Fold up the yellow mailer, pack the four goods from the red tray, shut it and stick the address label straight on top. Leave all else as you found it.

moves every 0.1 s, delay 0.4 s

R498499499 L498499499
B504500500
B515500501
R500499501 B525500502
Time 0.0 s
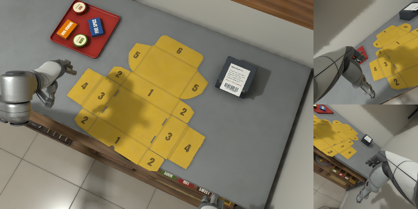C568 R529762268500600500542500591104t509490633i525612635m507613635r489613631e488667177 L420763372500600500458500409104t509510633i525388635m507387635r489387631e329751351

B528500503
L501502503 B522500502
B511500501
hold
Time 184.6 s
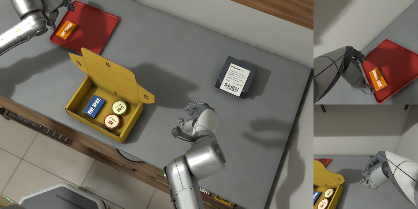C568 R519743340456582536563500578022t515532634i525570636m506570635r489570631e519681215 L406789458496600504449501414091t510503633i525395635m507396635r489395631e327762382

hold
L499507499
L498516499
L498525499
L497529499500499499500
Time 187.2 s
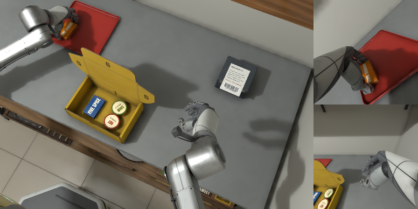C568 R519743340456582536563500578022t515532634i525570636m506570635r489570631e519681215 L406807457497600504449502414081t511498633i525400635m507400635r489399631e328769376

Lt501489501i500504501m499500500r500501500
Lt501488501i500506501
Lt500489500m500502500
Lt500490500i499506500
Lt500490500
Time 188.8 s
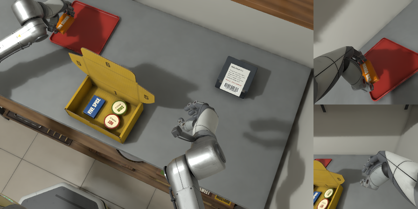C568 R519743340455582536563500578022t515532634i525570636m506570635r489570631e519681215 L406791453497600504449502414075t511495634i525403636m506402635r489403631e325766379

L494491447t499490500e496511490
L494491447498500501500t499490500
L494490447t499490500
L494490447t499490500
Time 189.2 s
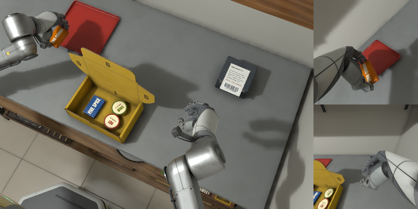C568 R519743340455582536563500578022t515532634i525570636m506570635r489570631e519681215 L404785432497600505449503414075t511495634i525403636m506402635r489403631e319771375

L499492448499500501500t499490500
L506494449t499490500
L518498453499499501500t499491500
L531503461t499491500e532496504
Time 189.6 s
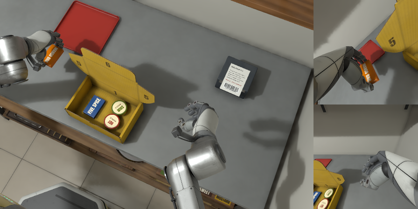C568 R519743340455582536563500578022t515532634i525570636m506570635r489570631e519681215 L402780410496600505450502413075t511495634i525403636m507403635r489403631e317777370

L541506469t499490500e534488510
L545508477499500500500t499490500e538492504
L547509480499500499500t499490500i500505500e542498496
L547509481500500498500t499490500e541500492
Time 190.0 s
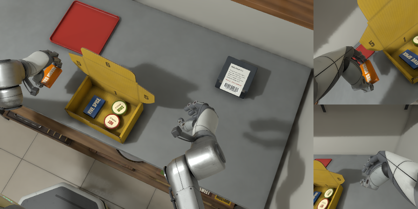C568 R519743340456582536563500578022t515532634i525570636m506570635r489570631e519681215 L405778388495600505451502413075t511495634i525403636m507403635r489403631e324781366

L541508484t499491500e536499491
L532506487t499491500e527495496
L520503491500499499500t499491500e516493501
Lt499490500
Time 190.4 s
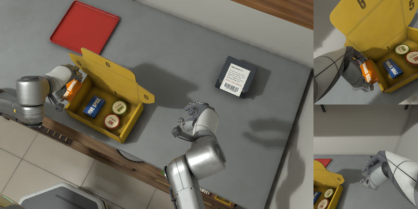C568 R519743340456582536563500578022t515532634i525570636m506570635r489570631e519681215 L424782378495600504451501413075t511495634i525403636m507403635r489403631e341778367

L500499499t499490500
Lt499491500
L499499500500501499500t498491500
Lt498491500
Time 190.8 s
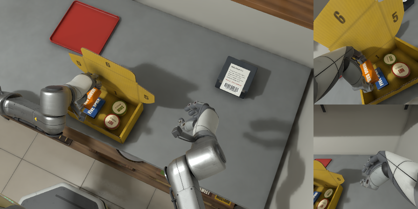C568 R519743340456582536563500578022t515532634i525570636m506570635r489570631e519681215 L439785372495600505452502412075t511495634i525403635m507403635r489403631e353776366

Lt498490500
L498503499t498490500
L498511499t498491500
L499520500t498491500
